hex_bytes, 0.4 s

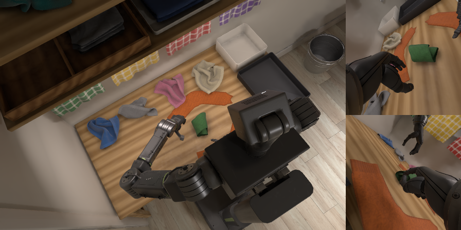R 118 1437 388, -31 93 21, -77 -37 52, 0, tips 27 62 83, 24 92 102, 4 33 57, -8 32 50, -18 31 46. L -94 1361 466, -4 100 -7, -48 -8 -87, 47, tips 13 -9 104, 18 -68 106, 3 -69 106, -11 -69 102, -23 -70 92. Base. Camera 2288, -9 93 36, 100 10 0

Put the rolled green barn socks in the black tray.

80080080080080080000075950189E7C67BB8197F1AB0A0C7E5AAAA937A5AC29FD8008008008008008006BF800800800800800800800800800800800800800800800800800800
